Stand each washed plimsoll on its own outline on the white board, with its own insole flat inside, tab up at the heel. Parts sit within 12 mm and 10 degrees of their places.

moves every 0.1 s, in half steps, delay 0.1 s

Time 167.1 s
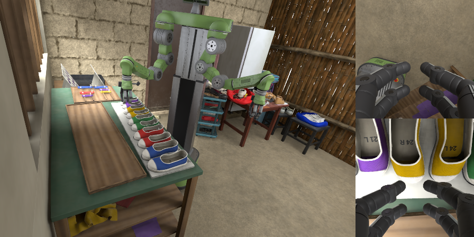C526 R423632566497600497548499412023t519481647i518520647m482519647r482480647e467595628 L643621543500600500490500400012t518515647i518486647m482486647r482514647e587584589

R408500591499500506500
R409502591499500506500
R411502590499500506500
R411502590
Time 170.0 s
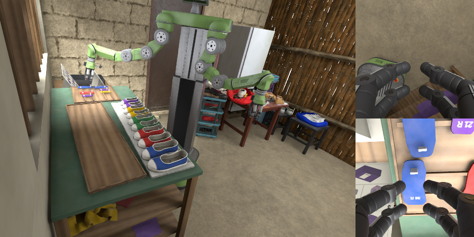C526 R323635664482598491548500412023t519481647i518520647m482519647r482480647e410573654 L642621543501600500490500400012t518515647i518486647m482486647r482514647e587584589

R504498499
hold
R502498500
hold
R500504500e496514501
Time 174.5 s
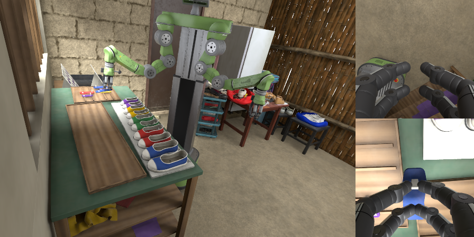C526 R388625595489599495548501412005t519490646i518511646m482505645r482495645e459594630 L643621543501600500490500400012t518515647i518486647m482486647r482514647e587585589

R594502405501500494500
R592502407501500494500
R592500407
R592500407499500494500
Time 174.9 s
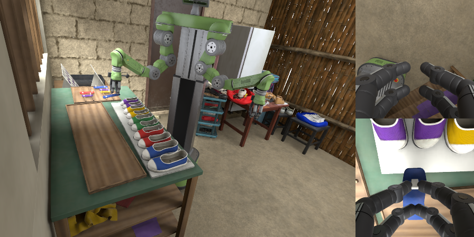C526 R408625575491600496547501412005t519490646i518511646m482505645r482495645e463594626 L643621543501600500490500400012t518515647i518486647m482486647r482514647e587585589

R592500407501500494500
R592500407
R592500407501498496500
R592500407501498494500
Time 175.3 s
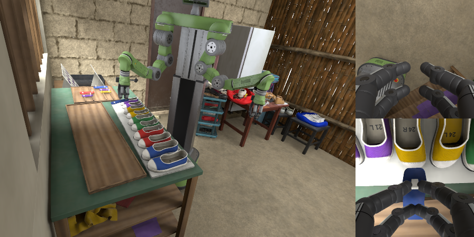C526 R427625555494600498547501412005t519490646i518511646m482505645r482495645e465593617 L643621543501600500490500400012t518515647i518486647m482486647r482514647e587585589

R592500407
R590500407499500496500
R590500407499500494500
R592498407499500494500
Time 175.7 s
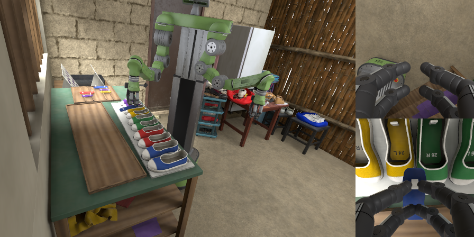C526 R445625537496600499547501412005t519490646i518511646m482505645r482495645e467592606 L643621543501600500490500400012t518515647i518486647m482486647r482514647e587585589

R592500407499500496500
R590502407501500496500
R592502407
R592502407499500496500
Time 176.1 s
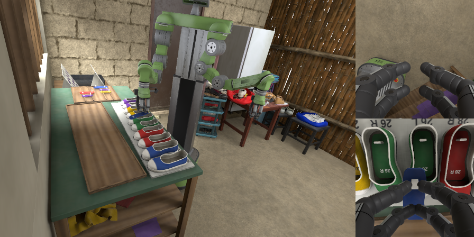C526 R467626514499600501547501412005t519490646i518511646m482505645r482495645e473588584 L643621543501600500490500400012t518515647i518486647m482486647r482514647e587585589

R587502414499500496500
R579502422497500494500
R561502437497500496500
R541502460
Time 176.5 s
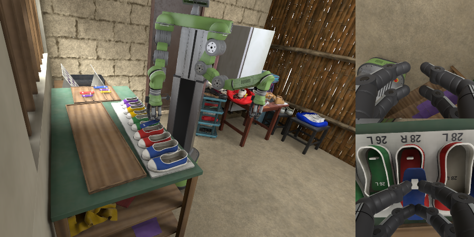C526 R483627498501600502547501412005t519490646i518511646m482505645r482495645e479580572 L643622543500600500490500400012t518515647i518486647m482486647r482514647e587585589

R523500479
R509500494
R500500500498500498500
hold
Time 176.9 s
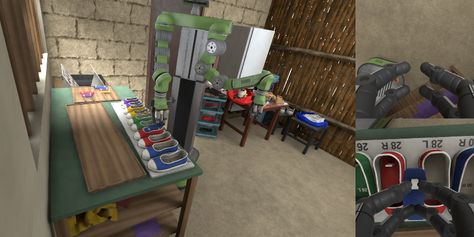C526 R489627492502600502547501412005t519490646i518511646m482505645r482495645e482573568 L643621543500600500490500400012t518515647i518486647m482486647r482514647e587585589

R498498502
hold
hold
R497496505
hold
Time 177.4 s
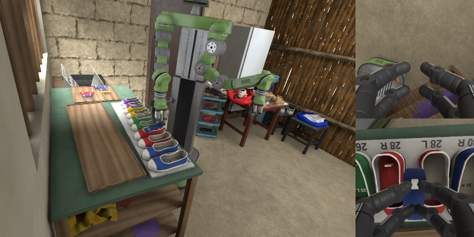C526 R489627491502600501547500412005t519490646i518511646m482505645r482495645e482573568 L643621543500600500490500400012t518515647i518486647m482486647r482514647e587585589

hold
hold
B502503500
B509512500
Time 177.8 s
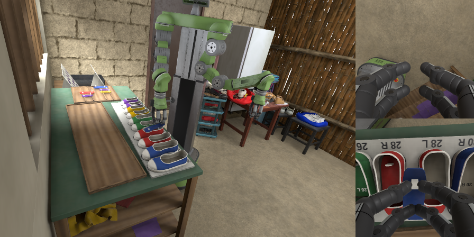C526 R489627492502600501547500412005t519490646i518511646m482505645r482495645e482574567 L643621543500600500490500400012t518515647i518486647m482486647r482514647e587585589

B518524500
B526535500
B531542500
B532543499
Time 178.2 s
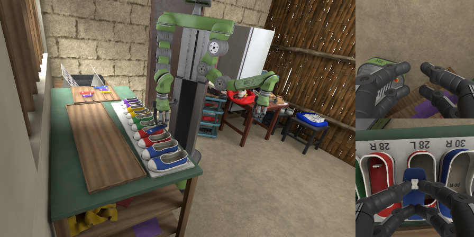C526 R494626484503600500547499412005t519490646i518511646m482505645r482495645e487573558 L648620535501600499490500400012t518515647i518486647m482486647r482514647e593585580

B528537499
B520526500
B510513500
hold
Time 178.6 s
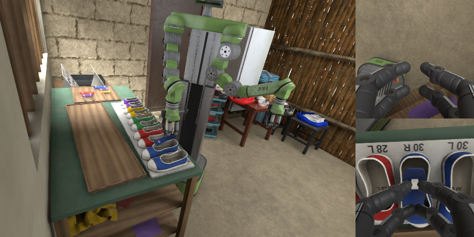C526 R506628464502600502547501412005t519490646i518511646m482505645r482495645e498574542 L660623515500600501490501401012t518515647i518486647m482486647r482514647e603585563

hold
hold
hold
hold
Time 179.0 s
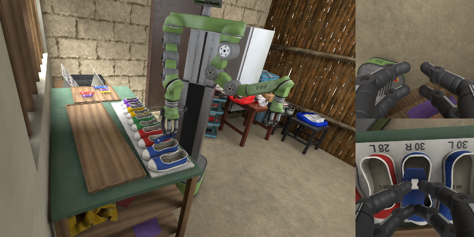C526 R504626466503600500547499412005t519490646i518511646m482505645r482495645e498574541 L659620517501600500490500401012t518515647i518486647m482486647r482514647e603585563

hold
R498498502
hold
hold
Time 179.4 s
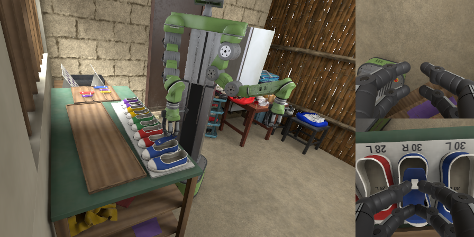C526 R506627464502600501547500412005t519490646i518511646m482505645r482495645e498574541 L660622515500600500490500401012t518515647i518486647m482486647r482514647e603585562

R497508507503500495500
R499522504506498491500
R498530502504498491500
R499534504503500493500
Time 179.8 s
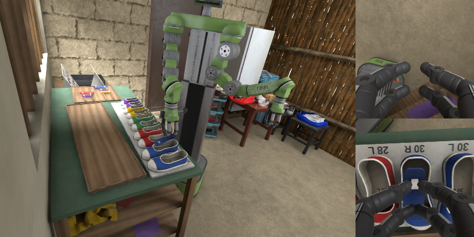C526 R505629465505600503547500412005t519490646i518511646m482505645r482495645e497572540 L660621516500600500490500401012t518515647i518486647m482486647r482514647e603585562

R499534504
R499534504
R501528506495500505500
R503522506492500512500t500510495i500483492m500485492r500515492
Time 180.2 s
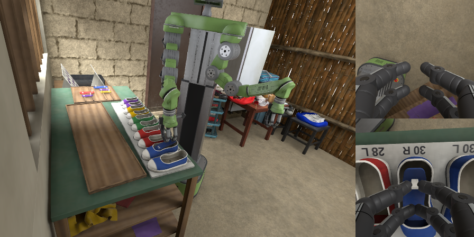C526 R505638465508600505547501412005t519490646i518511646m482505645r482495645e497573540 L660621516500600500490500401012t518515647i518486647m482486647r482514647e603585562

R505516505492500514500t500504499i500494498m500495498r500505498
R505510505492500514500t500499500i500501500m500501500r500499500
Rt500499500m500501500r500499500
Rt500498500i500502500m500501500r500499500
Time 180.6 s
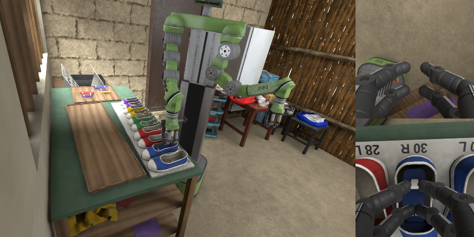C526 R506641466499600500547500412007t519489646i518512646m482506646r482494646e499577543 L660621516500600500490500401012t518515647i518486647m482486647r482514647e603585562

Ri500502500m500502500r500498500
Rt500497500i500503500m500503500r500497500
Rt500498499
Rm500504500r500496500
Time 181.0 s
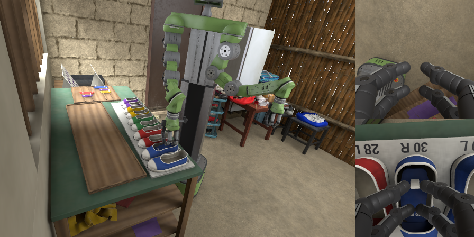C526 R506642466498600499547500412013t519486646i518515647m482509646r482491646e500578543 L660621516500600500490500401012t518515647i518486647m482486647r482514647e603585562

Rt500499500i500500499m500505500r500494500
Ri500499500m500505501
R499496504t500499501i500500501m500504501r500496501
R498480502i500500501
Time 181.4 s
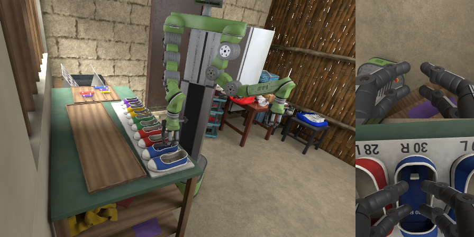C526 R506642466498600499547500412015t519484646i518516646m482513646r482486646e500578543 L660621516500600500490500401012t518515647i518486647m482486647r482514647e603585562

R499462504t500497500i500504500m500505500r500496500
R490452512t500497500r500496500
R479456527500500498500
R456472545502500498500
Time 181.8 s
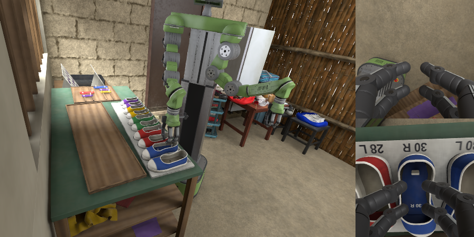C526 R505635466498600499547500412020t519482646i518518647m482518646r482482646e499579544 L660621516500600500490500401012t518515647i518486647m482486647r482514647e603585562

R435490563
R420500581
R409502591502500500500
R406502595
